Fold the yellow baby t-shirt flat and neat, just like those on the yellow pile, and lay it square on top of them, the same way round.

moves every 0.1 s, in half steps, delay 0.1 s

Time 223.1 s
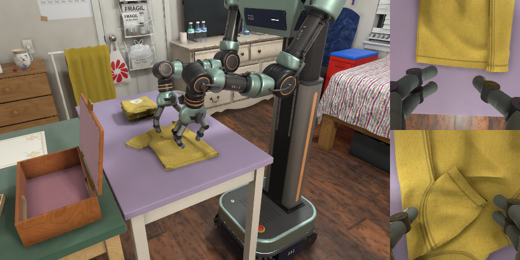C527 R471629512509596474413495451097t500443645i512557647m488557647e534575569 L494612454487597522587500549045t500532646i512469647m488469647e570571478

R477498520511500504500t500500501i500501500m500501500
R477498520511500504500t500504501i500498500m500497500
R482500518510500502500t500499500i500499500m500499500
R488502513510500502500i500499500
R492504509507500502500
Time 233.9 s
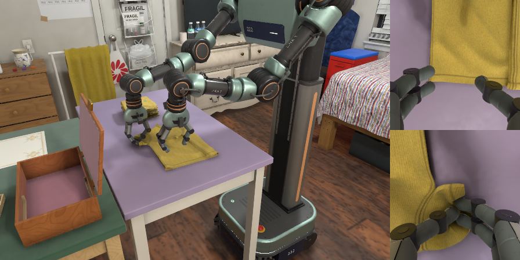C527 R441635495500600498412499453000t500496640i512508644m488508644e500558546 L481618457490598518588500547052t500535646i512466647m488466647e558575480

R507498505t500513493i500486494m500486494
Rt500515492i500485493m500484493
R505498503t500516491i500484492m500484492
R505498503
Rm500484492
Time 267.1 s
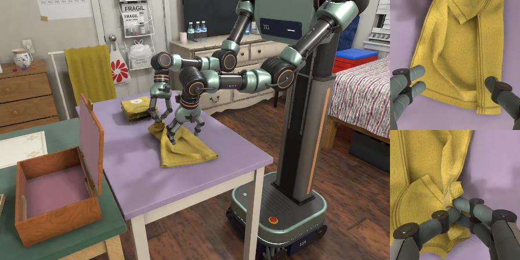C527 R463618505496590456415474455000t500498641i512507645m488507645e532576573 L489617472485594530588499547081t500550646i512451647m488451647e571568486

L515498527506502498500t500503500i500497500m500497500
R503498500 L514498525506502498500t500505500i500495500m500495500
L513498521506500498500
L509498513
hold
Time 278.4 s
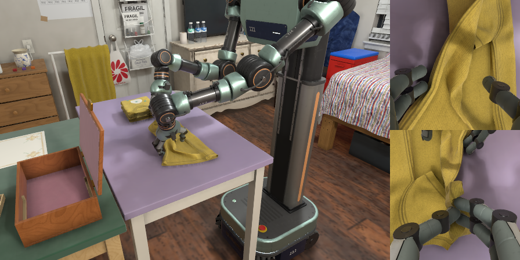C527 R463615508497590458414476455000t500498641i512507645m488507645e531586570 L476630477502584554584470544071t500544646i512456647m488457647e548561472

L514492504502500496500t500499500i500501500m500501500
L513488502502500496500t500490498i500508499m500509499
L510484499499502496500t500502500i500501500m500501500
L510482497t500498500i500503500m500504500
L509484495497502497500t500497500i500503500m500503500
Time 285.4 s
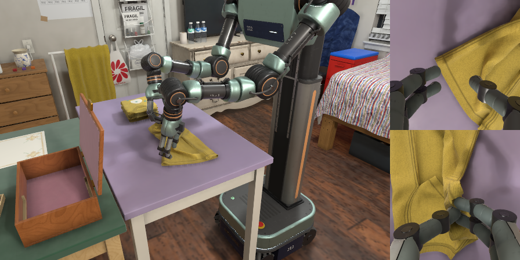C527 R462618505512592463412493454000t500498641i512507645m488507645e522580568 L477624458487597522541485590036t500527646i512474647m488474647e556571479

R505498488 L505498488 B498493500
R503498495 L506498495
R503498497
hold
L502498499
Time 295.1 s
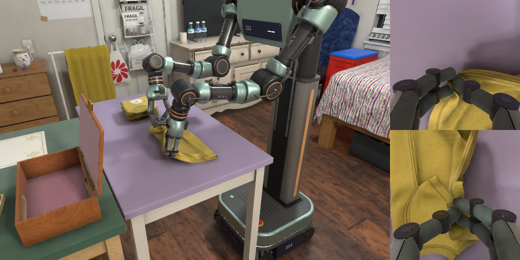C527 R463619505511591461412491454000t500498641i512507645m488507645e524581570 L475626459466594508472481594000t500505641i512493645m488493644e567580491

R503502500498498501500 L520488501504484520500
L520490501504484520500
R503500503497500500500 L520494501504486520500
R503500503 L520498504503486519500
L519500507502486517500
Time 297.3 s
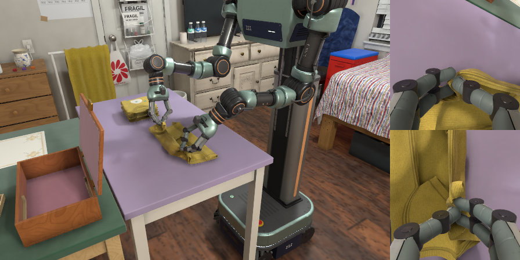C527 R464620505511591459412490454000t500498641i512507645m488507645e524582570 L488624463427568494455459580000t500505641i512493645m488493644e599590508

R507504505495500497500 L508502503
R505506506495500497500 L508502503
R507508505493498495500 L508504503
R510512505493498495500 L510506502
R510512505495500497500 L510508502500502500500
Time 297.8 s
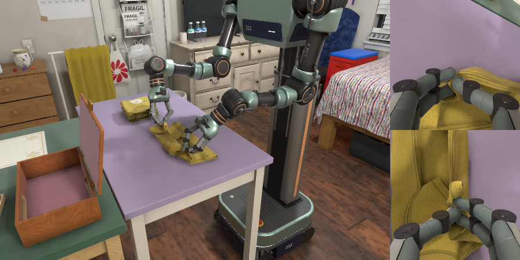C527 R465622506514588455412490454000t500498641i512507645m488507645e524583574 L490626464427568494455459580000t500505641i512493645m488493644e601590509

R508514506496500495500 L507508502
R508514506 L507508502
R510516505 L507508502
R508518503 L506508500
R508516503 L506508500
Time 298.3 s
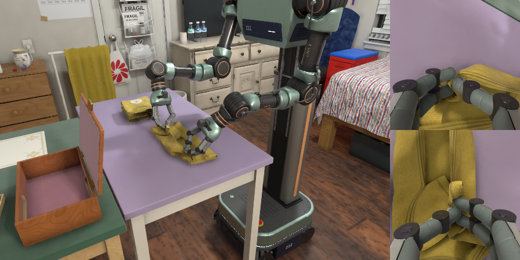C527 R467627507516587453412492454000t500498641i512507645m488507645e526584576 L491628464427568495456459580000t500505641i512493645m488493644e602590508

R507514502 L504508502
R507510502498500501500 L503506500
R504504502
hold
hold
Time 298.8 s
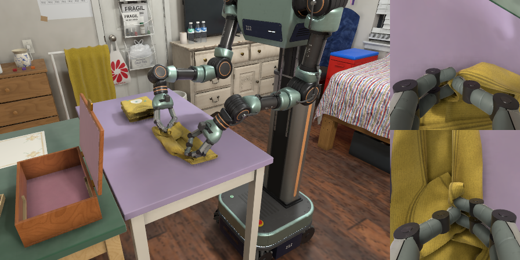C527 R468630508516586452412491454000t500498641i512507645m488507645e527585577 L492630464427568495456460580000t500505641i512493645m488493644e603590508

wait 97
R504500502t500514492i500484492m500484492 L503496500t500484492i500515493m500513494
R505500503t500505498i500491496m500491496 L503496497t500486493i500514494m500512495
R505498503t500494503i500501500m500501500 L503496497t500491496i500510496m500508497
R505498503t500487505i500507501m500507501 L502496496t500502501i500501499m500500499
R505500503t500485505i500508501m500508501 L503496495t500510503i500494501m500494501
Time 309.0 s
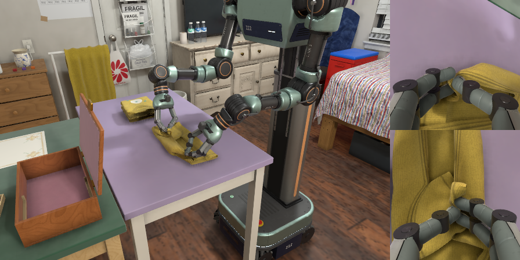C527 R469630508516586452412491454000t500494643i512509646m488508646e528585577 L492630463427568495456459580000t500505642i512492645m488492645e603590507

R507500505t500488503 Lt500512504i500492502m500492502
R507498505i500505501m500505501 L503496497t500513503i500490501m500491502
R505498503t500496500i500503500m500504500 L503496497t500507501i500494501m500494501
R507498502i500503500m500504500 L503496495t500504500i500496500m500496500
R508498503t500497500i500503500 L503496495t500503500i500496500m500496500
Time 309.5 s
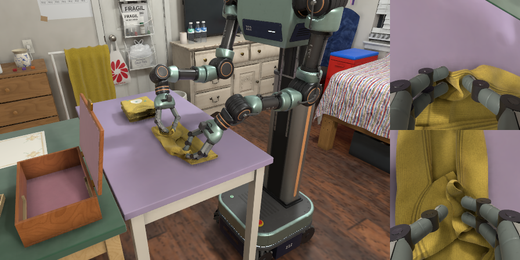C527 R470630509516586452412491454018t500481646i512517647m488517647e529586578 L493629462427568495456459580019t500519645i512483647m488483647e604591506

R507498505t500497500i500504500m500504500 L502496496t500503500i500496500m500496500
R507498505t500497500i500504500 L502496496t500504500i500496500m500496500
R507498505t500496500i500505500m500505500 L503496497t500504500i500496500m500496500
R507498505i500503500m500503500 L503494497t500504500i500496500m500496500
R507498505t500495500i500505500m500505500 L503494495t500504500i500496500m500496500
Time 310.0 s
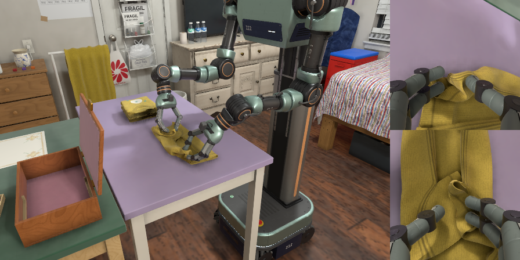C527 R472630510516586452412491454028t500477646i512522647m488522647e531586579 L493629461427568495456460580029t500524645i512478647m488478647e604591504

R508498503t500497500i500503500m500503500 L502494493t500504500i500496500m500496500
R511496506499500498500t500496500i500504500m500504500 L503492492
R512494508i500503500m500503500 L506490489497500497500t500503500i500497500m500497500
R511492509496500498500t500497500 L507486486496500495500
R509490511t500500499i500500499m500501500 L508484485496502495500t500501500i500499500m500499500
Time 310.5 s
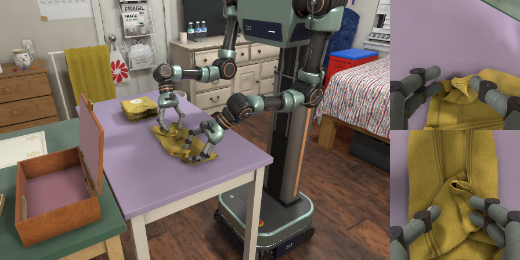C527 R474629512517585451412491454038t500472646i512527647m488527647e533587580 L494627458428570494455461581038t500528646i512473647m488473647e604591501

R505486509496498498500 L508482485496502495500
R501482507i500499500m500499500 L511480485495500494500t500499500i500501500m500501500
R497476508500500500500t500505499i500497499m500496499 L512478487493500492500t500496499i500503499m500503499
R494472511t500502501i500498501m500497500 L512474487492502494500t500498500i500502500m500502500
R490468513t500507499i500495499m500494499 L514472488493502492500t500495499i500504499m500504499
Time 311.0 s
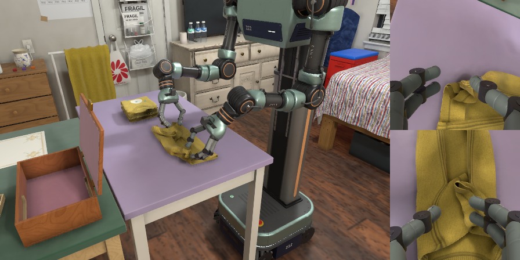C527 R474624514518585450412491454033t500475645i512525646m488525646e532587582 L497621453432573491454468583035t500526645i512474646m488474646e604591498

R489464515t500501501i500498501m500498501 L515470487493500492500t500499500i500501500m500501500
R486460515t500504499i500497499m500497499 L516468488493500492500t500496499i500503499m500503499
R486460515t500499501i500500501m500500501 L516468488493502492500t500501501i500500501m500500501
R492474509 L510480494
R498490504m500501500 L504492499
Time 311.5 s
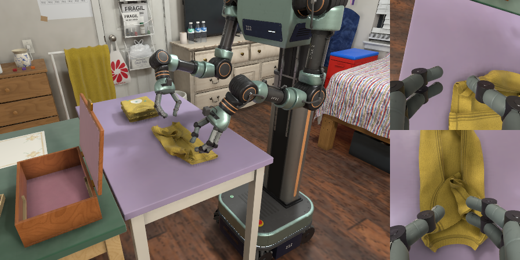C527 R471615517518585450412491454028t500477645i512523647m488522647e527587584 L500614450437577488454476585032t500525645i512476647m488476647e604591495

Rt500499500 Lt500501500
hold
Rt500501500i500499500m500499500
R499500496t500501500 L500500503497510497500
R495500491503502500500m500501500 L498500504496520495500i500499500m500499500
R492500488t500504499i500496499m500498500 L495498504496524495500
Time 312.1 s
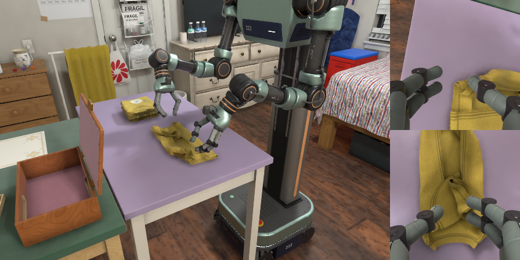C527 R470615517518585450412491454028t500477646i512522647m488522646e526586583 L500614451438577490458477588033t500526645i512476647m488476647e603591493

R491500487t500501500i500499500m500501500 L495498504496524495500
R491502487503502500500t500505499i500496499m500496500 L497498505496524495500
R493502485t500502500i500498500m500497500 L497498505496526495500t500501500
R493502485503502500500t500504499i500496499m500497499 L498498504496526495500
R490504485504502502500t500510496i500491497m500492497 L497498503496524495500
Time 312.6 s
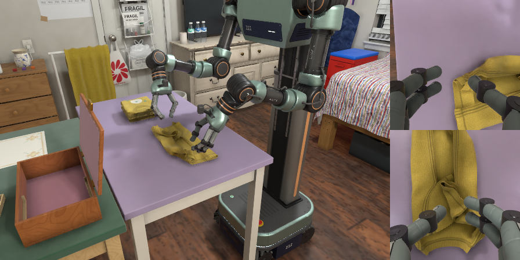C527 R467616512517586452411492455021t500481645i512519646m488519646e524584579 L499615452440580502479482596034t500526645i512475647m488475647e601590487

R488506484504502502500t500501500i500499500m500499500 L497498503496524495500
R490508482504504502500t500506498i500495499m500495499 L497498505496524495500i500499500m500499500
R488508484504504502500t500497503i500501502m500501502 L498498504496524495500
R490508485504502502500t500501500i500499500m500499500 L498498504496526495500
R491510487503502500500t500509497i500493498m500493498 L497498503496526495500
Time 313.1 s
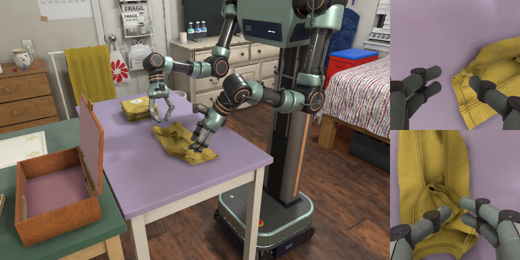C527 R464619508515588455410493457012t500486644i512514646m488515646e522582574 L498615453445583512500486599035t500527646i512474647m488474647e596589482

R491510487503504500500t500502501i500498501m500497501 L495498504496524495500t500501500
R491512487503502500500i500499501m500498501 L495500504496524495500
R491516487t500500501i500499500m500499500 L497498503496524495500
R490518488t500511495i500490496m500491496 L498498501496524495500
R491518489t500501500i500499500m500499500 L497500503495526497500i500499500m500499500
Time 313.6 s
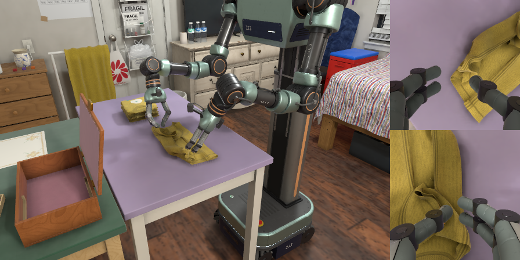C527 R461623504515589457409495458005t500489645i512511646m488512646e519580571 L497615454453586521523489597036t500528646i512474647m488474647e590587478

R493518492t500505498i500496499m500496499 L498500504493528498500
R496518495t500495503i500503502m500504502 L498498504493528498500
R499516498t500505498i500496499m500497499 L498498504495526497500
R501514502t500496503i500502502m500501502 L497498503496526498500t500501500
R505514503t500502500i500498500m500498500 L497500503494528500500
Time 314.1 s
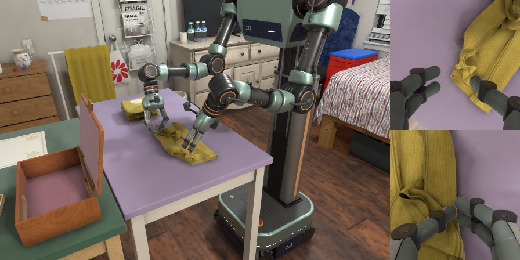C527 R459628502514589457409494458000t500494643i512507645m488508645e518579570 L496615454461588527547493588037t500528646i512473647m488473647e585585476

R505514503t500495502i500503501m500502501 L498500501493528498500
R505510503m500501501 L498500501493526498500
R505508503 L497500503494526500500
R505506503 L497500503493528498500
R504504502 L498500501493526498500
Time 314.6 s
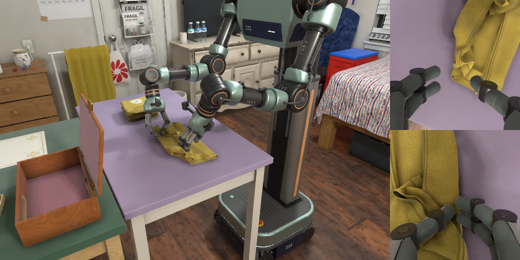C527 R460632502514589457409494458002t500490645i512509646m488510647e519580571 L495616455470590531568497573038t500528646i512473647m488473647e579583475

R503504503 L498500501494526500500
R503504503 L498500501496528498500i500499500m500499500
R503502503 L498500501495528497500
L498498501493526498500
L500498503
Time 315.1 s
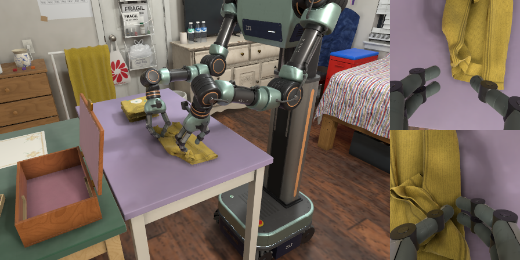C527 R461633502514589457409494458003t500490645i512509646m488510647e519580571 L494617455480592533585499553039t500528646i512473647m488473647e573580475

L500498503500504500500
L503498503500502500500
L503498500
R501500502
Rt500497501i500503501m500502500
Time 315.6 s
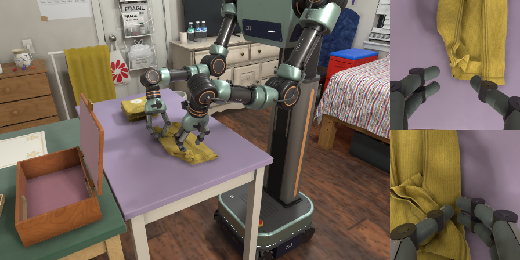C527 R461633503514589457409494458003t500490645i512509646m488510647e519580571 L494617455482593533587500549039t500528646i512472647m488472647e572580475

R504500502
R505500503500500497500t500495500i500504500m500505499
R508498503t500495500i500503500m500504500
R505498503502500499500t500495500i500503500m500505500
R505498503502500499500t500494500i500504500m500504500
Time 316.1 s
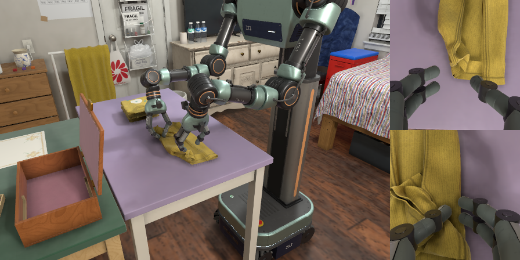C527 R462633503515589457409496458011t500485645i512513647m488514646e520580571 L494617455482593533587500549039t500528646i512472647m488472647e572580475

R505498503t500493500i500505500m500504500
R508498503t500493500i500505500m500504500
R508498503t500493500i500505500m500504500
R507498505t500493500i500504500m500504500
R505498503500500497500t500493500i500505500m500505500
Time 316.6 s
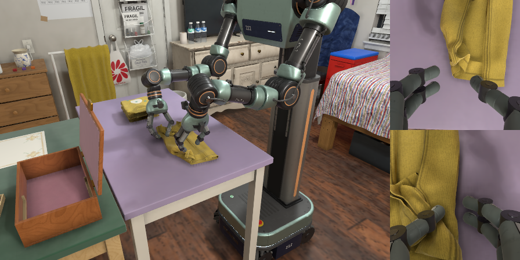C527 R463633504516589458409496458026t500476645i512519647m488519646e521581572 L494617455482593533587500549039t500528646i512472647m488472647e572580475

R505498503t500494500
R505498503t500494500i500505500m500505500
R507498505i500504500m500504500
R508498503t500495500i500505500m500505500
hold
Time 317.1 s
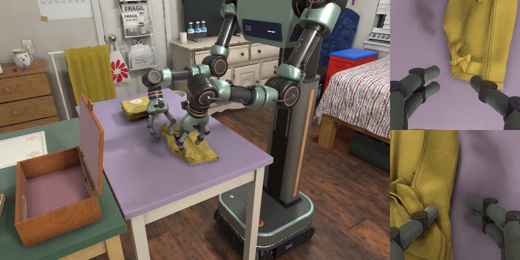C527 R464633504517589458409498458040t500468645i512525647m488525646e522581572 L494617455482593533587500549039t500528646i512472647m488472647e572580475

R505498503t500495500i500505500m500505500
R507498505
R508498503t500495500i500505500m500505500
R507498502m500504500
R505498503t500495500i500505500m500505500
